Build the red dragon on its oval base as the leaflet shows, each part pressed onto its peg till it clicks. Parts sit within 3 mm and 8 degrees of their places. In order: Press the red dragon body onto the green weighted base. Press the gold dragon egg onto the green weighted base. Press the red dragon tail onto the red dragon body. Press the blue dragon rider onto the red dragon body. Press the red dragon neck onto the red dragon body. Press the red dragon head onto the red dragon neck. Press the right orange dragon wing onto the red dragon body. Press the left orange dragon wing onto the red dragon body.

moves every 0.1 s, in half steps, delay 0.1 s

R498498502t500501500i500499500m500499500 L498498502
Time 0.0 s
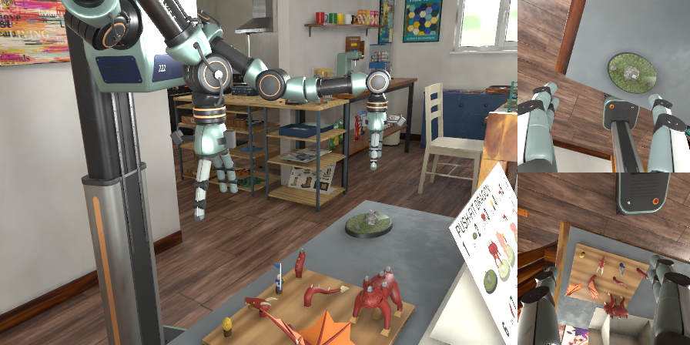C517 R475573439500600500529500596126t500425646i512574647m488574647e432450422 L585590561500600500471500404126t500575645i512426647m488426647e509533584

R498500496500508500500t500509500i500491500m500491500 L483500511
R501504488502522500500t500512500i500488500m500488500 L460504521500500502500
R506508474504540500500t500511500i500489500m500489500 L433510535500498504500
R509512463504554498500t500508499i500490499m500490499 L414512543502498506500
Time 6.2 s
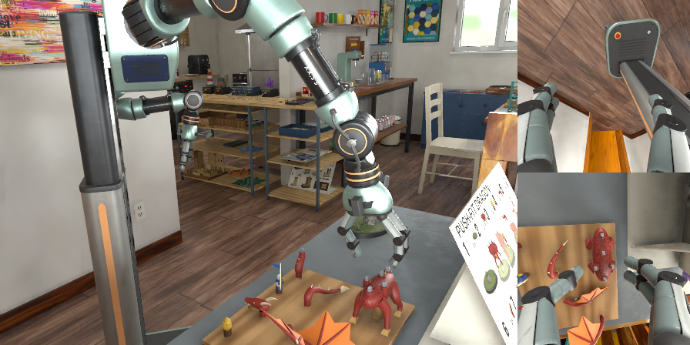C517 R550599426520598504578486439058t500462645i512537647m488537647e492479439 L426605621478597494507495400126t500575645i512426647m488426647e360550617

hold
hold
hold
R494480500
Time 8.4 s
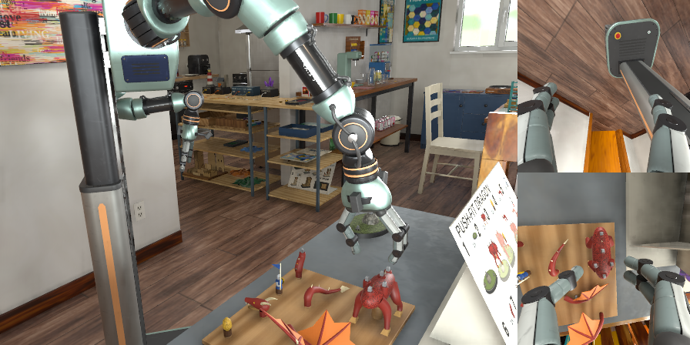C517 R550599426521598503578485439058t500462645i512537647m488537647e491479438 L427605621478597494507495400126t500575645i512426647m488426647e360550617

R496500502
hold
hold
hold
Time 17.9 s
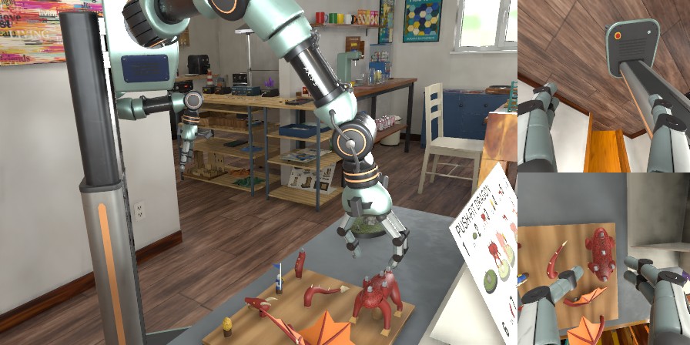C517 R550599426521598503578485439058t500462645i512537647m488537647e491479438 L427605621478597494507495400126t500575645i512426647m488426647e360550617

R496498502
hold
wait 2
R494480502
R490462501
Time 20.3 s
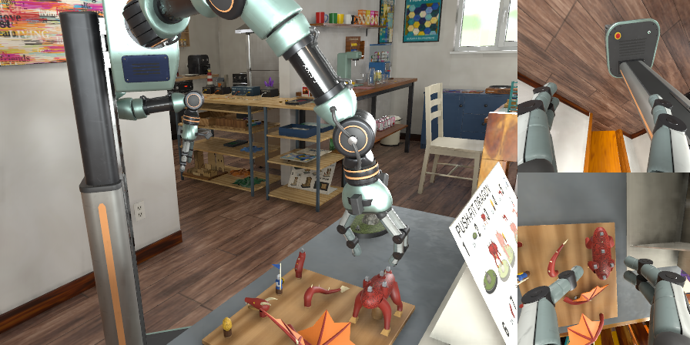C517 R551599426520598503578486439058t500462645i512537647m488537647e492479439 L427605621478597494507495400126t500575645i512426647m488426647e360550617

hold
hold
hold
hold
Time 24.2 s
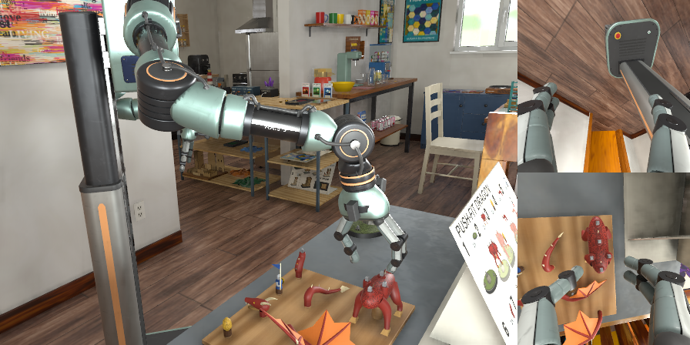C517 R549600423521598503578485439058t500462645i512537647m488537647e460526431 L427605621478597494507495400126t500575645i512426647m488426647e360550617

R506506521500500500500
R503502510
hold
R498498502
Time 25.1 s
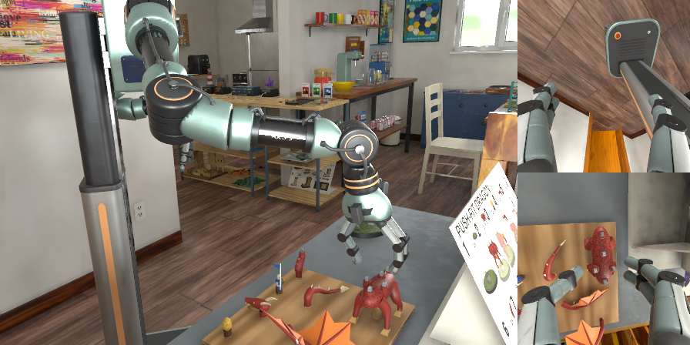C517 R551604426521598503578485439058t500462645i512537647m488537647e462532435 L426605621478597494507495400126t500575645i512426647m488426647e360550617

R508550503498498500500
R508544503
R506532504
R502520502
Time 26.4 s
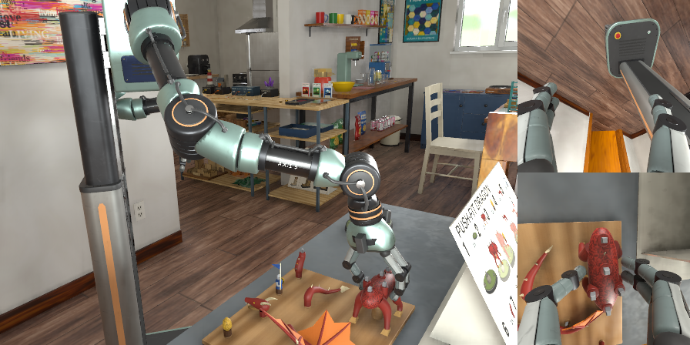C517 R553617427521598503578485440047t500467646i512532647m488532647e466539443 L427605621478597494507495400126t500575645i512426647m488426647e360550617

Rt500505500i500494500m500494500
Rt500505500i500494500m500494500
Rt500500499i500494500m500499500
Rt500506499i500496499m500495499
Rt500517495i500488496m500487496
Rt500527491i500482494m500480494
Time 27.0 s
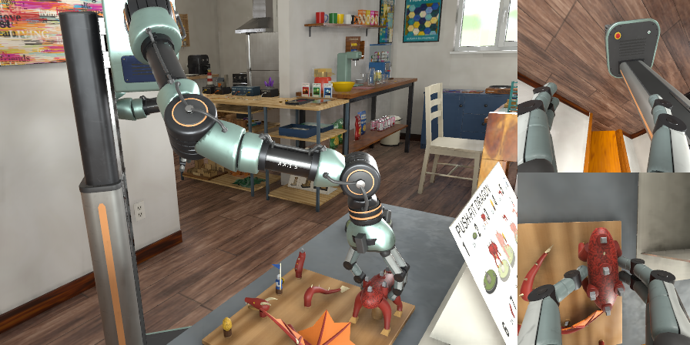C517 R553617427521598503578485440040t500470645i512527647m488528647e466539443 L427605621478597494507495400126t500575645i512426647m488426647e360550617

Rt500528489i500480493m500479493
R500490502t500528489i500479493m500478493
R500480504
R503464510
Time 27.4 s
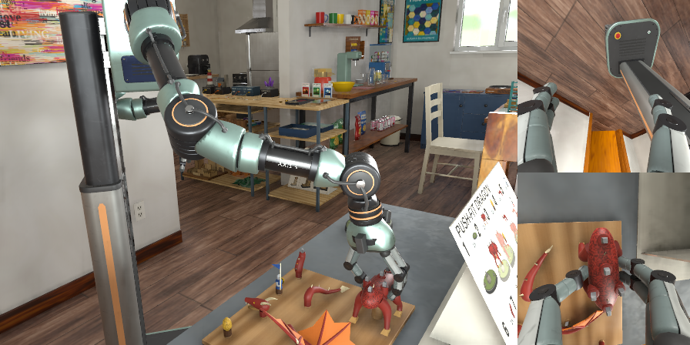C517 R553616427521598503578485440037t500472645i512526647m488527647e466539442 L427605620478597494507495400126t500575645i512426647m488426647e360550617

R505448516500502500500
R519440534502506500500
R539446559504512500500
R555456583506514500500
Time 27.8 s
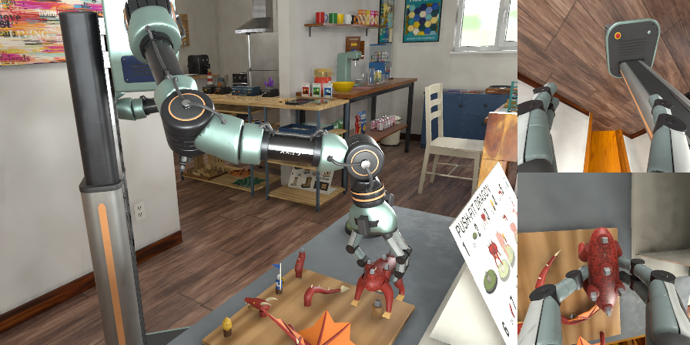C517 R557606432521598503576486437037t500472645i512526647m488527647e468538442 L426605620478597494507495400126t500575645i512426647m488426647e360550617

R562464599506514500500
R561470607504512502500
R557474609504508502500
R551474611504506502500
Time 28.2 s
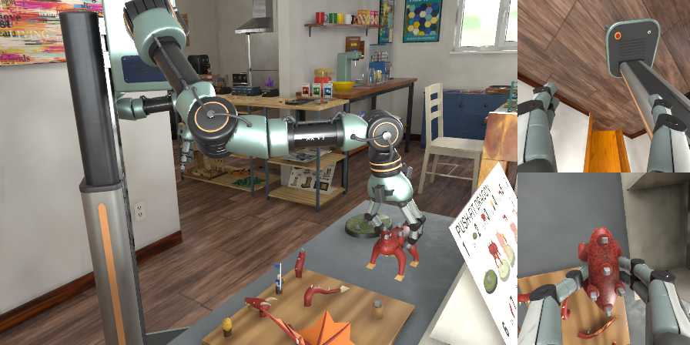C517 R570600453520598505570489429037t500472645i512526647m488527647e481543458 L427605621478597494507495400126t500575645i512426647m488426647e360550617

R549474616
R547476614
R545478614
R543476618
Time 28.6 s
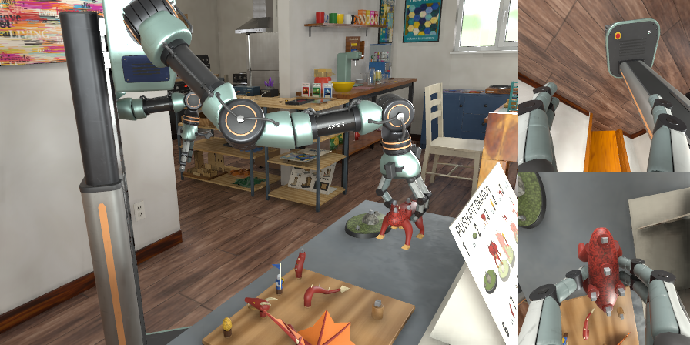C517 R582596477519598506569491428037t500472645i512526647m488527647e492543477 L427605621478597494507495400126t500575645i512426647m488426647e360550617

R540476620498498500500
R538476622496496500500
R534476621494494498500
R527480613494494498500
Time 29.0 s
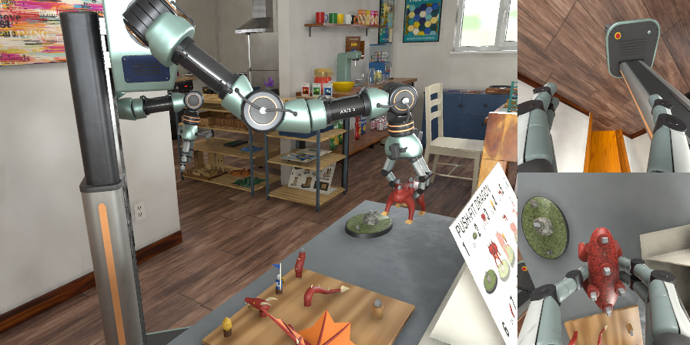C517 R591592503518598504570490429037t500472645i512526647m488527647e502537497 L427605621478597494507495400126t500575645i512426647m488426647e360549617

R521484606494494496500
R514494577496494496500
R505510541
R501516516
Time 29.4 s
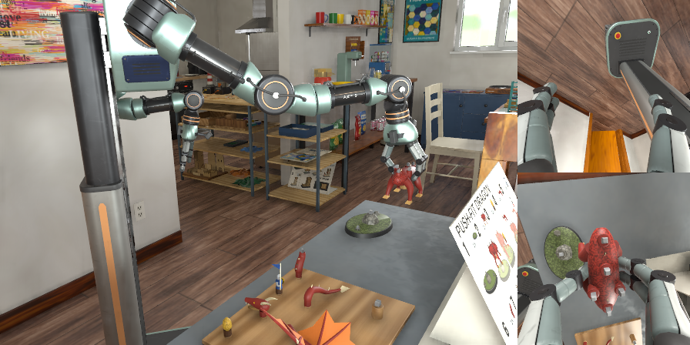C517 R596590523520598501573486433037t500472645i512526647m488527647e505531508 L427605621478597493507495400126t500575645i512426647m488426647e360549617

R498512504500500500500
R498506500
hold
hold
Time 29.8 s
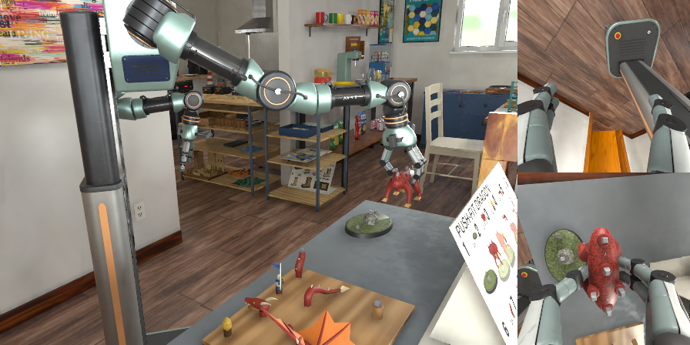C517 R596594524520598501573486433037t500472645i512526647m488527647e506529509 L427605621478597494507495400126t500575645i512426647m488426647e360549617

hold
hold
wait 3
R496496498
hold
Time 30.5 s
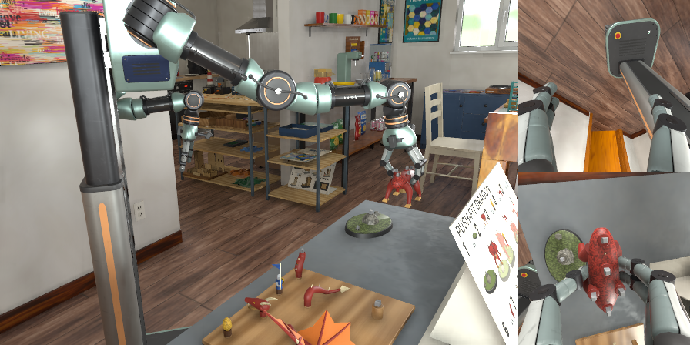C517 R596594524520598501573486433037t500472645i512526647m488527647e506530509 L427605621478597493507495400126t500575645i512426647m488426647e360549617

hold
hold
R483506511
R468518525498500498500
R448534542
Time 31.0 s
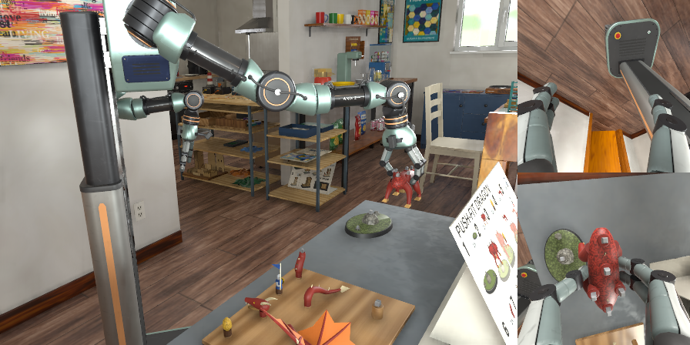C517 R594595525520598501573486433037t500472645i512526647m488527647e503534510 L427605621478597494507495400126t500575645i512426647m488426647e360549617

R438540551
R433546555498500500500
R442542547
R461536531
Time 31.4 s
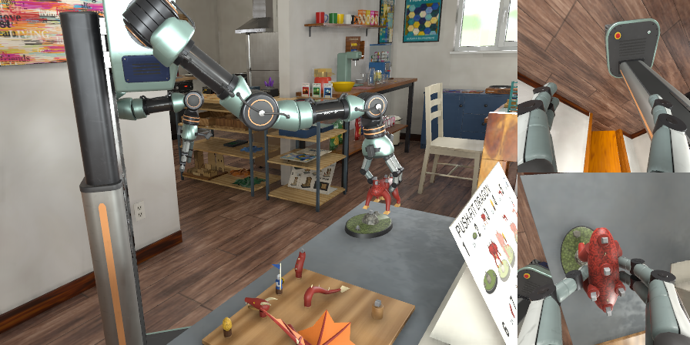C517 R582605536521598500573484433037t500472645i512526647m488527647e491545516 L426605621478597493507495400126t500575645i512426647m488426647e360549617

R483528513
R494520502
R498510500
hold
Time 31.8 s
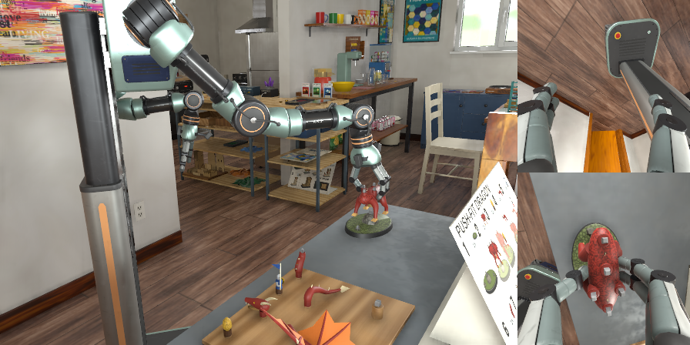C517 R578611539521598500573484433037t500472645i512526647m488527647e490546517 L427605621478597493507495400126t500575645i512426647m488426647e360550617

R498496500
hold
hold
hold
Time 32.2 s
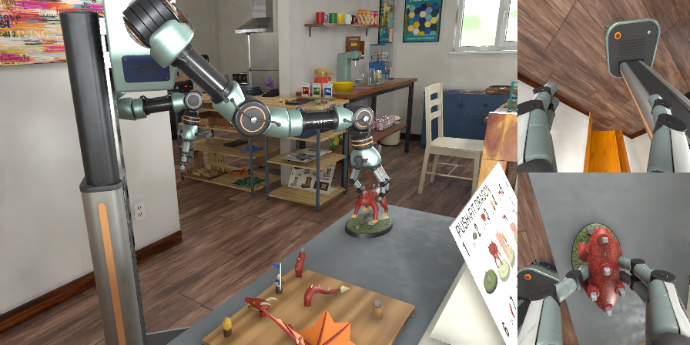C517 R578611539521598500573484433037t500472645i512526647m488527647e490546517 L427605621478597493507495400126t500575645i512426647m488426647e360549617

R498498500500502498500
R498500502
R498502502500502500500
R498502500
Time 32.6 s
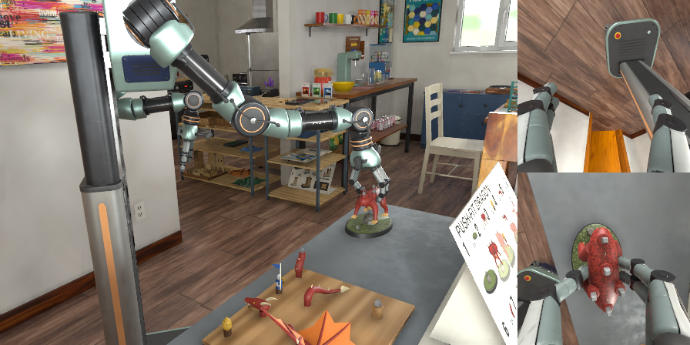C517 R578612539522598499572484432037t500472645i512526647m488527647e490546517 L427605621478597493507495400126t500575645i512426647m488426647e360549617

R498504500
R498506500
R498504500
R498504498
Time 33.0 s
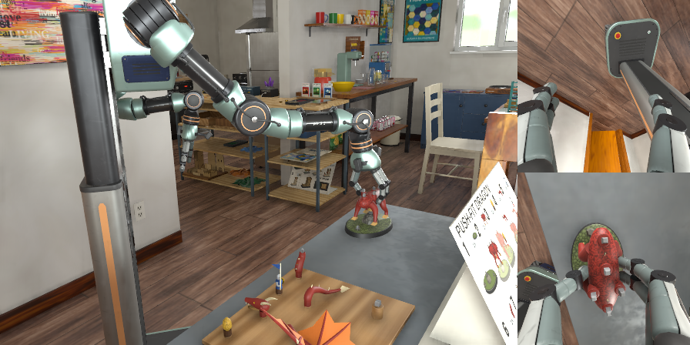C517 R579614540521598499572484432037t500472645i512526647m488527647e490546517 L427605621478597493507495400126t500575645i512426647m488426647e360549617

hold
hold
R498496500
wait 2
R498502498
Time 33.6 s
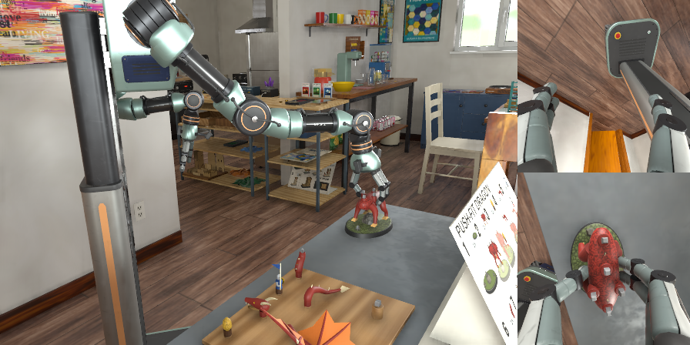C517 R579614540521598499572484432037t500472645i512526647m488527647e490546517 L427605621478597493507495400126t500575645i512426647m488426647e360549617

R498510498
R498510498
R498508498
hold
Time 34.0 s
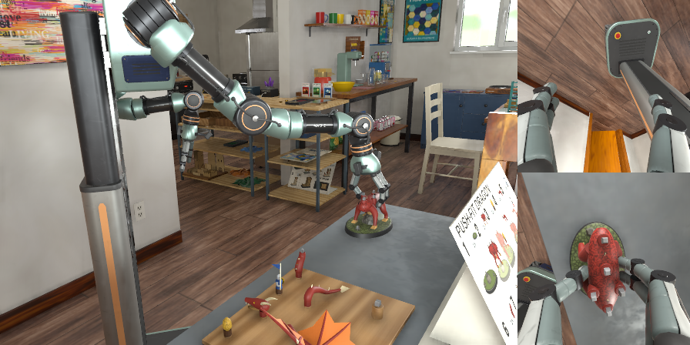C517 R579616540522598499572484432037t500473645i512526647m488527647e491545517 L426605621478597493507495400126t500575645i512426647m488426647e360549617

hold
R498504498
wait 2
R498502498
R498498498
R498496498
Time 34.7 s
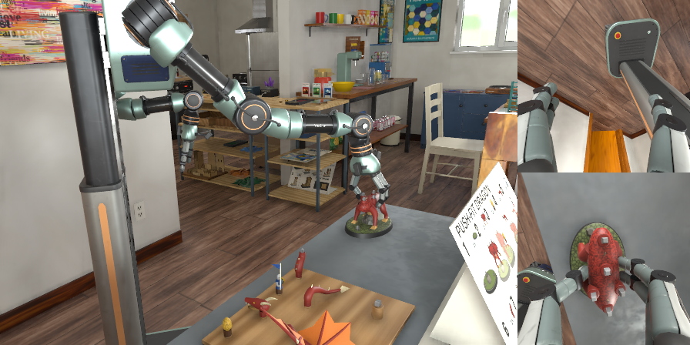C517 R579616540522598499572484432037t500473645i512526647m488527647e491545517 L426605621478597493507495400126t500575645i512426647m488426647e360550617

R498494498
hold
R498494498
hold
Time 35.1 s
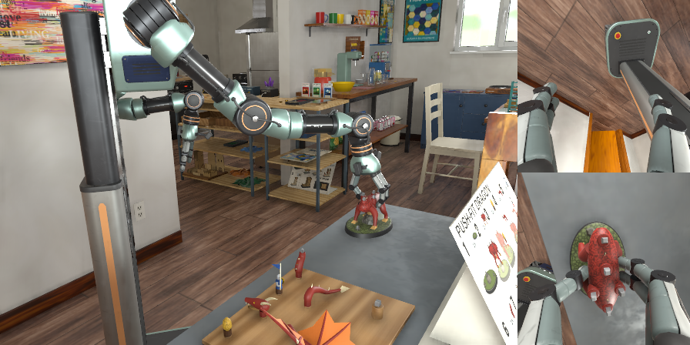C517 R579616540521598499572484432037t500472645i512526647m488527647e491546517 L427605621478597493507495400126t500575645i512426647m488426647e360550617

hold
Rt500514496i500489497m500488497
Rt500501500i500499500m500499500
Rt500499500i500501500m500501500
Rt500498500i500503500m500503500
Rt500498500i500504500m500504500
Rt500493500i500509500m500508500
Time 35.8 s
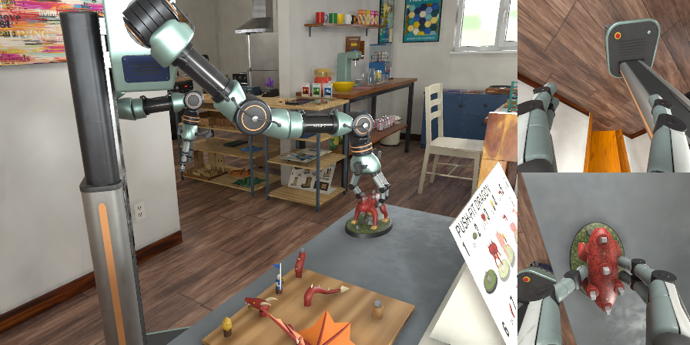C517 R579616539522598499572484432043t500469646i512528647m488529647e491545517 L426605621478597493507495400126t500575645i512426647m488426647e360549617

Rt500492500m500506500
Rt500495500i500505500
Rt500499500
hold
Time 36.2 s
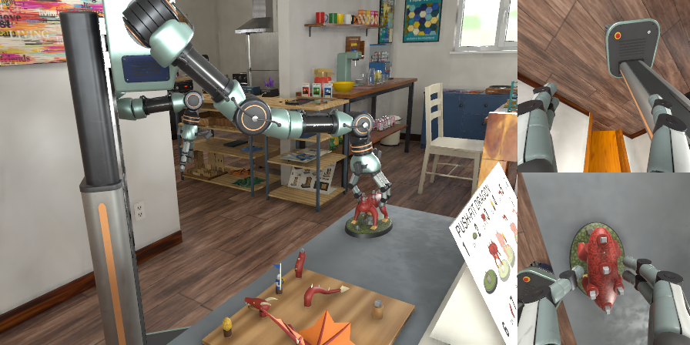C517 R579616539522598499572484432056t500462646i512536647m488535647e491545517 L427605621478597493507495400126t500575645i512426647m488426647e360550617

R498490500
R498472500
R498460502
R498458502
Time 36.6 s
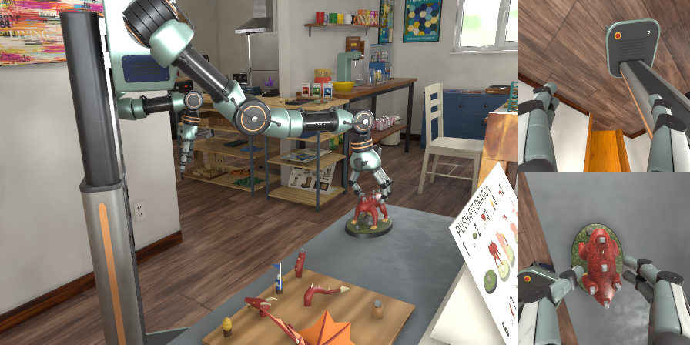C517 R579611540522598499572484432056t500463646i512536647m488536647e490546517 L427605621478597493507495400126t500575645i512426647m488426647e360550617

R500452502
R500440500500502500500
R497444482502510500500
R488468451506526502500
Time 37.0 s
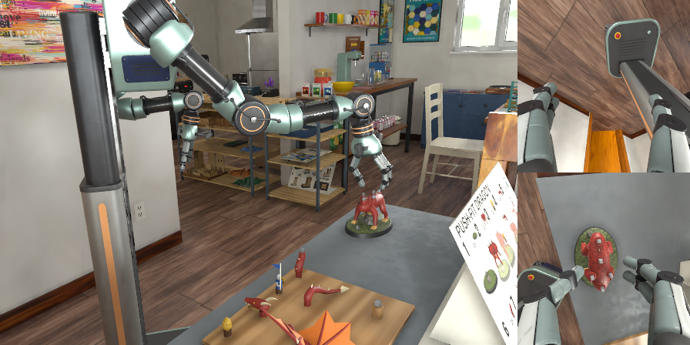C517 R579600539522598499569484430056t500463646i512536647m488536647e489547517 L427605621478597493507495400126t500575645i512426647m488426647e360550617

R481488418509542507500
R475500392511552509500
R472508379511558509500
R466510381511560507500
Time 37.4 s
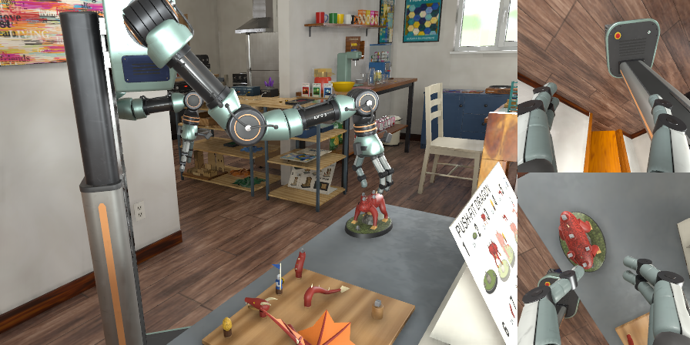C517 R574599518516599500540493409056t500463646i512536647m488536647e486552503 L427605621478597493507495400126t500575645i512426647m488426647e360550617

R461510382511560507500
R459510384509560507500
R457510386507558507500
R453510384507560507500
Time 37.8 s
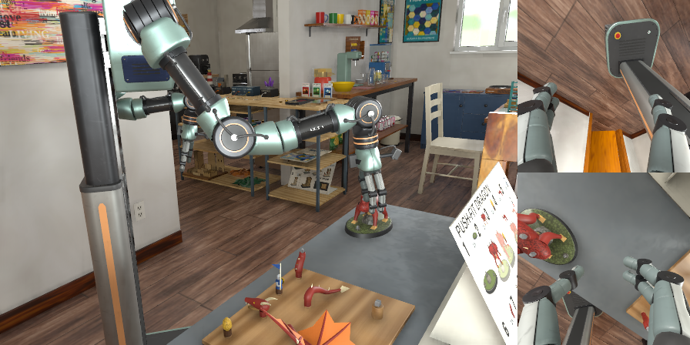C517 R565602493512599501497501400056t500463646i512536647m488536647e480555482 L427605621478597493507495400126t500575645i512426647m488426647e360550617

R451510386505560506500
R449510387505560506500
R447510391506560504500
R443512391503564506500
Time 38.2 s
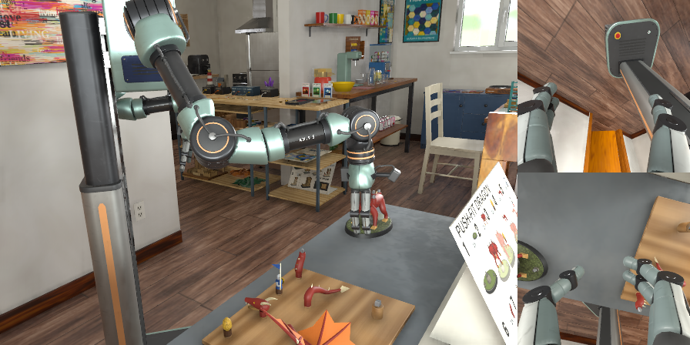C517 R554605468508600501453504412056t500463646i512536647m488536647e470551459 L427605621478597493507495400126t500575645i512426647m488426647e360550617

R440512397503566506500
R438514397501568508500
R443512413501562508500
R451510432501552508500
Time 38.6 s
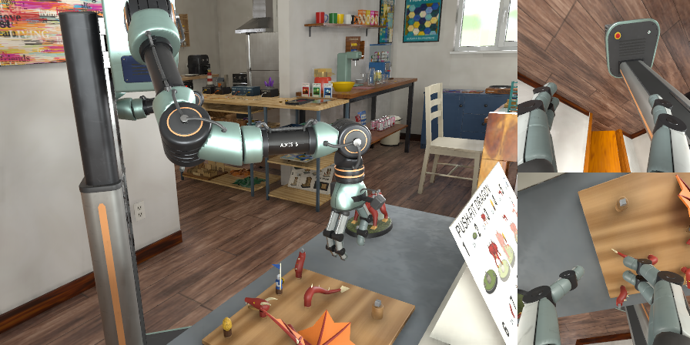C517 R541608447503600500417502444056t500463646i512536647m488536647e460541442 L426605621478597494507495400126t500575645i512426647m488426647e360550617

R465506457500538506500
R480502478500522504500
R491500491500510502500
hold
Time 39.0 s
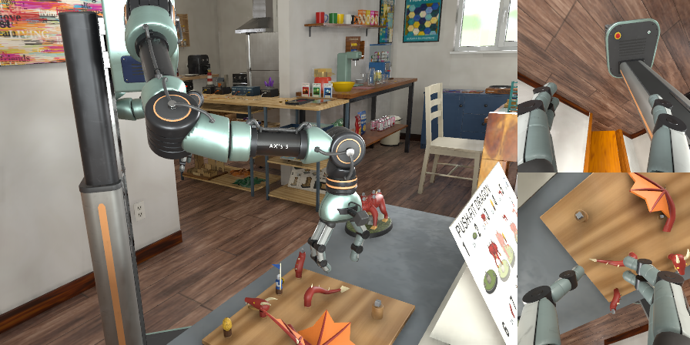C517 R536609440499600500408500461056t500463646i512536647m488536647e458537437 L426605621478597494507495400126t500575645i512426647m488426647e360550617

hold
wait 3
R498498504
hold
hold
